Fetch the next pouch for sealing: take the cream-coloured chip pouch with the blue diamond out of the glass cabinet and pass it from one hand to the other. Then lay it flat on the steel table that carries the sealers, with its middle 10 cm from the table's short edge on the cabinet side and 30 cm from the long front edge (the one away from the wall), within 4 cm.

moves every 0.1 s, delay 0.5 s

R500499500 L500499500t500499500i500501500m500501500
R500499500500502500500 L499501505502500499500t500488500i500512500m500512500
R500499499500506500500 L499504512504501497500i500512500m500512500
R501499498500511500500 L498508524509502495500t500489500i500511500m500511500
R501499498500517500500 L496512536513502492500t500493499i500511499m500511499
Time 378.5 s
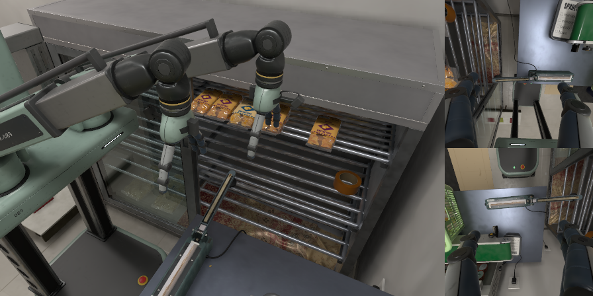C539 R479612375500600500546500589126t500425646i512574647m488574647e456562379 L527612402500600500454500411126t500575645i512426647m488426647e506560413

R502499497500521500500 L494515545517503490500t500494500i500511500m500511500
R502500497500524500500 L492517550520503488500t500494500i500504500m500504500
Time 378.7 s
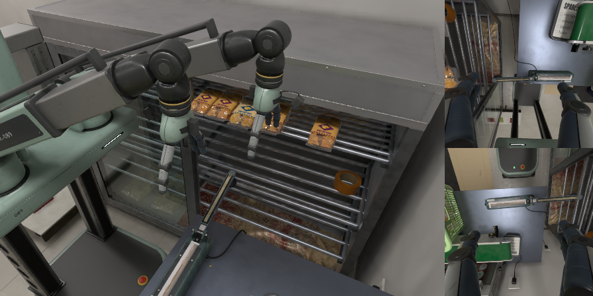C539 R479612375500600500546500589126t500425646i512574647m488574647e456562379 L527612402500600500454500411125t500572646i512429647m488429647e506561413

R503500496500525500500 L490519552521504487500t500494500i500505500m500505500
R503500497500526500500 L489519551522504487500t500497500i500501500m500501500
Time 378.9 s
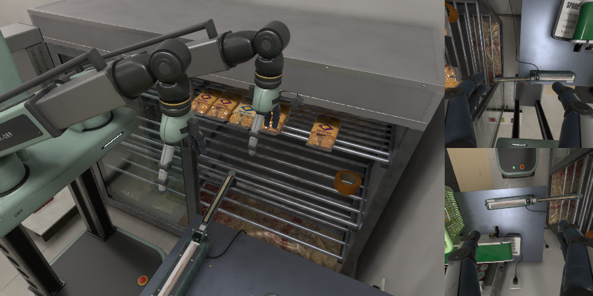C539 R479612375500600500548500587126t500425646i512574647m488574647e456562379 L527613404502600502454503411110t500564646i512437647m488437647e505561413

R503499497500526500500 L487520550522504487500t500497501i500508500m500508500
R502499497500526500500 L485520547522503487500t500498500i500502500m500502500
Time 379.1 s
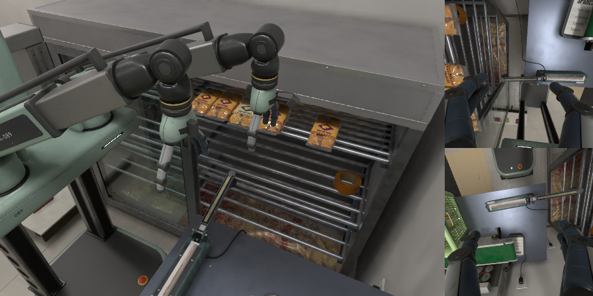C539 R479612374500600500559500581126t500425646i512574647m488574647e457562379 L526616412507599511453513413097t500559646i512445647m488445647e501564415

R502499496500526500500 L482520545522503487500t500499500
R502499496500526500500 L480520542522504487500t500487500i500509500m500509500
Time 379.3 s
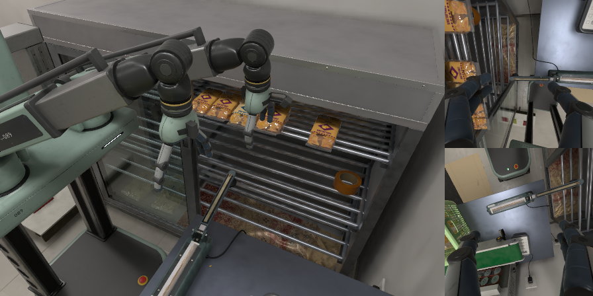C539 R479612374500600500566500575126t500425646i512574647m488574647e457562378 L526618418513597519453523415093t500557646i512446647m488446647e499566416

R503499496500527500500 L477520540522504487500t500500499i500499500m500499500
R503499497500526500500 L475521537521504487500t500500499
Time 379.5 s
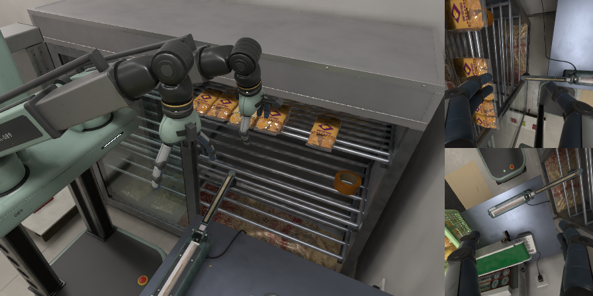C539 R480613373500600500576500565126t500425646i512574647m488574647e457562378 L524621426520593529453535419089t500555646i512448647m488448647e493571419

R503499497500526500500 L474520534521503488500
R503499497500525500500 L473520530520503488500
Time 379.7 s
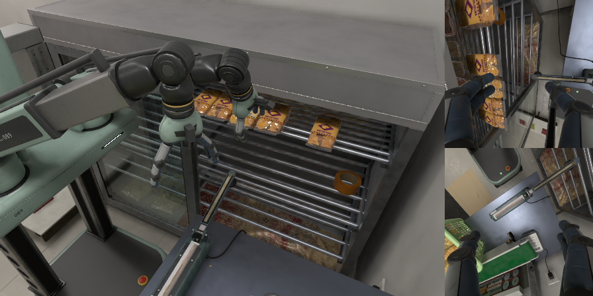C539 R480612373500600500584500553126t500425646i512574647m488574647e458562377 L522624434527588539455548425085t500553646i512451647m488451647e487577421

R502499497500522500500 L475517525517503490500
R502499498500517500500 L479513519514503492500
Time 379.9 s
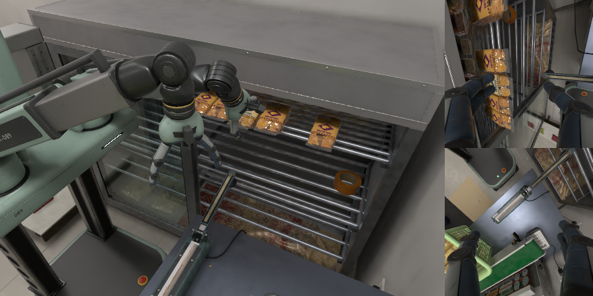C539 R481612372500600500591500541126t500425646i512574647m488574647e458562377 L520627441534581549457559432076t500548646i512454647m488454647e480583422

R501499498500511500500 L486508512509502495500
L492504506
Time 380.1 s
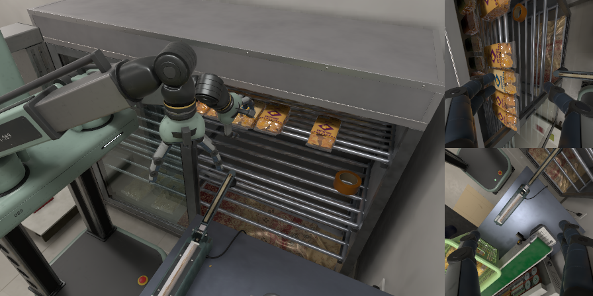C539 R481612372500600500596500528126t500425646i512574647m488574647e459562376 L516631447540572556460569440082t500550645i512452647m488452647e472590424

hold
hold
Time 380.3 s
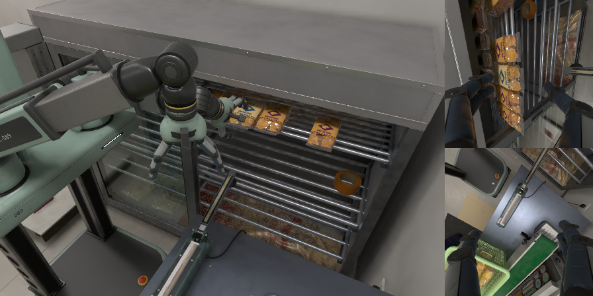C539 R482612371500600500599500514126t500425646i512574647m488574647e459562376 L512634452546563563464578448083t500551645i512450647m488450647e465598426

hold
hold
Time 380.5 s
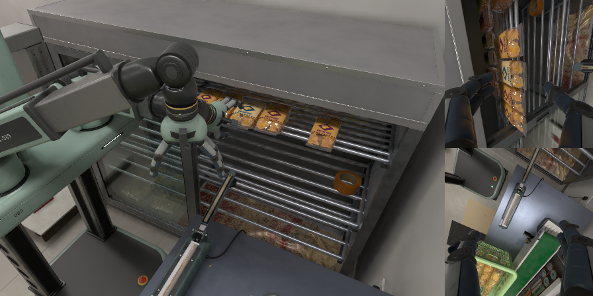C539 R482612371500600500600500505126t500425646i512574647m488574647e460562376 L509636455550556566467583455083t500551645i512450647m488450647e459603428

hold
hold
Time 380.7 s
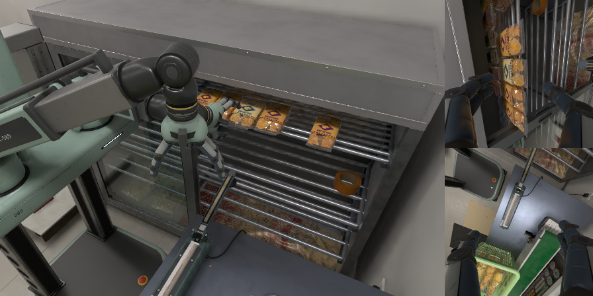C539 R482612371500600500600500502126t500425646i512574647m488574647e460562375 L508636456551553568468585457083t500551645i512450647m488450647e456606428

hold
L502504504503500497500
L504509507507500495500
L507518513512499491500
L510524518516499489500
L512529523519499487500
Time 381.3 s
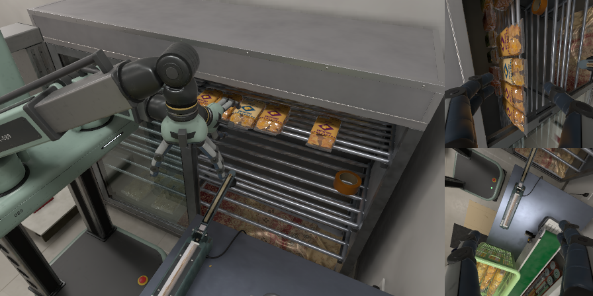C539 R482612371500600500600500502126t500425646i512574647m488574647e460562375 L508636456551553568468585457083t500551645i512450647m488450647e456606428

L514532527520500486500
L517531532520500485500
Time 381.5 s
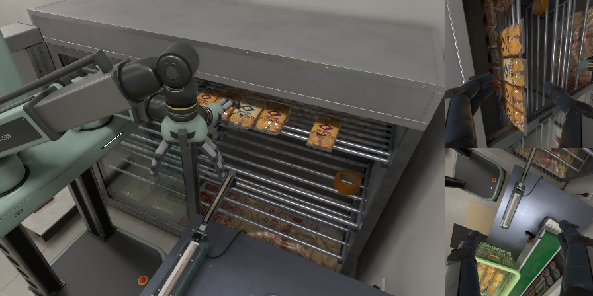C539 R482612371500600500600500502126t500425646i512574647m488574647e460562375 L508637456551552568469585458083t500551645i512450647m488450647e456606428

L519530537519500486500
L520524541517500488500
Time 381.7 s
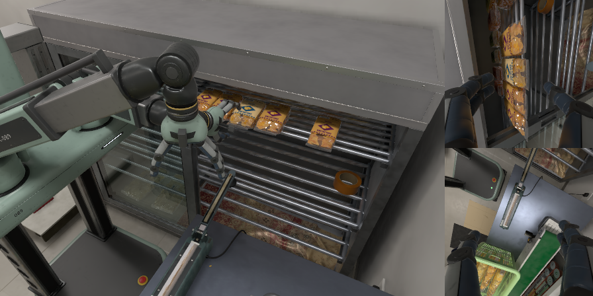C539 R482612371500600500600500502126t500425646i512574647m488574647e460562375 L509639458553545572473589464083t500551645i512450647m488450647e456611428

L520519542513500490500
L518512538510500493500
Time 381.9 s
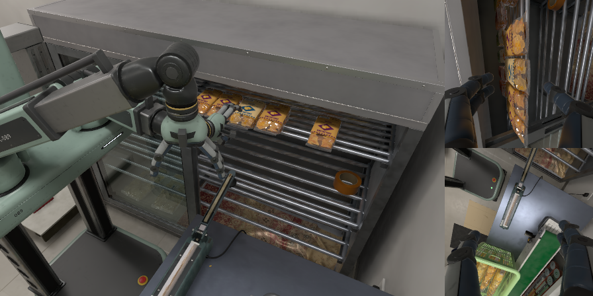C539 R482612371500600500600500502126t500425646i512574647m488574647e460562375 L511644462555534576480594473083t500551645i512450647m488450647e456619429

L515508532506500495500
L510504521
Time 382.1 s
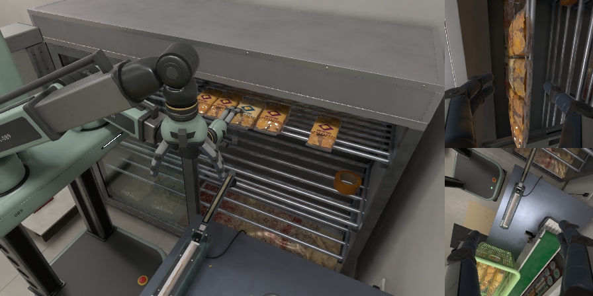C539 R482612371500600500600500502126t500425646i512574647m488574647e460562375 L515650469558517580490599486083t500551645i512450647m488450647e459633432

R499499500 L505501511502500499500
hold
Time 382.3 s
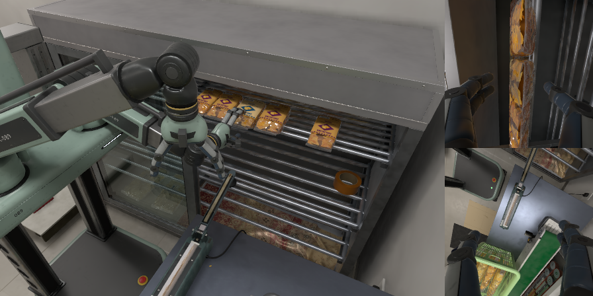C539 R482612371500600500600500502126t500425646i512574647m488574647e460562375 L518652474558509581495600493083t500551645i512450647m488450647e460638434

L500499501
R500499500
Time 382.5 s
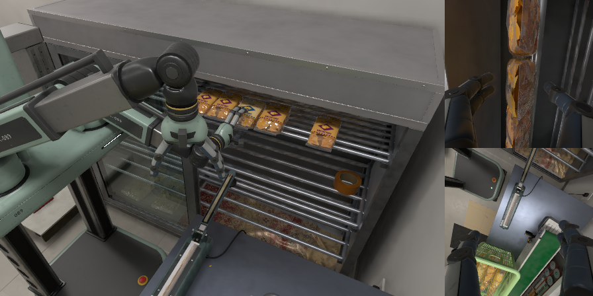C539 R482612371500600500600500502126t500425646i512574647m488574647e460562375 L521654480558502581499600498083t500551645i512450647m488450647e463643439

hold
Lt500493500i500506500m500506500
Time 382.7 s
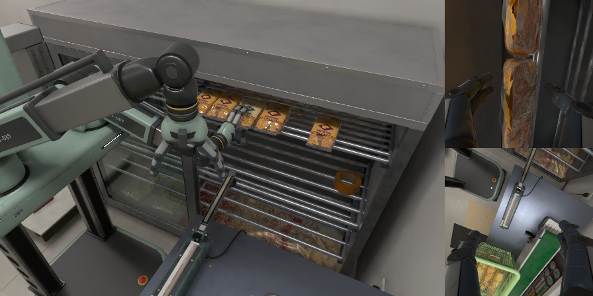C539 R482612371500600500600500502126t500425646i512574647m488574647e460562375 L522655483558500581500600500083t500551645i512450647m488450647e465646442

Lt500487500i500512500m500512500
Li500512500m500512500
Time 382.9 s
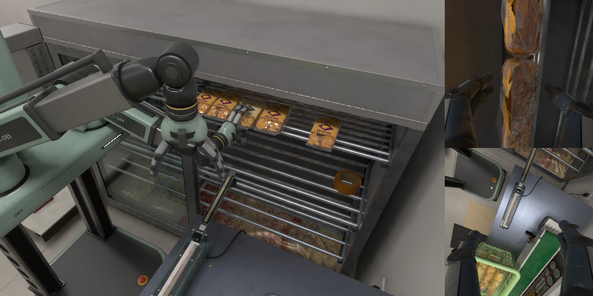C539 R482612371500600500600500502126t500425646i512574647m488574647e460562375 L523655484558500581500600500083t500551645i512450647m488450647e465646443

Li500512500m500512500
Lt500490500i500512500m500512500
Lt500489500i500512500m500512500
Lt500489500i500512500m500512500
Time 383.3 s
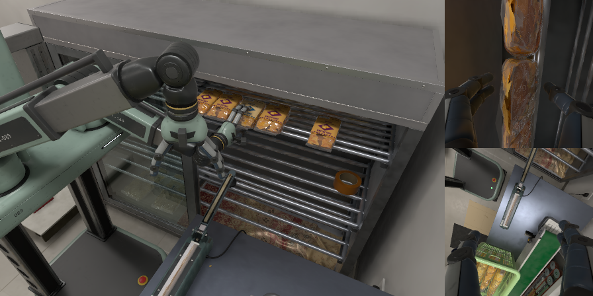C539 R482612371500600500600500502126t500425646i512574647m488574647e460561375 L522655484558500581500600500081t500550645i512451647m488451647e465646443

Lt500488500i500512500m500512500
Lt500488500i500513500m500513500
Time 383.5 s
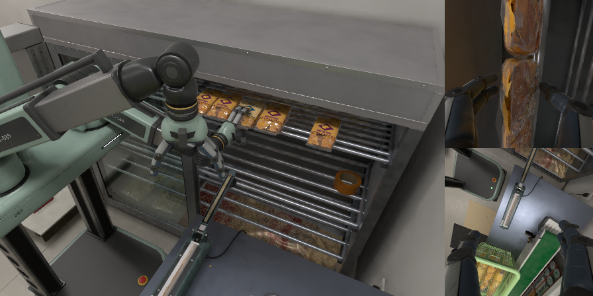C539 R482612371500600500600500502126t500425646i512574647m488574647e460561375 L522655484558500581500600500062t500540645i512461647m488461647e465646443

Lt500487500i500511500m500511500
Lt500491499i500507499m500507499
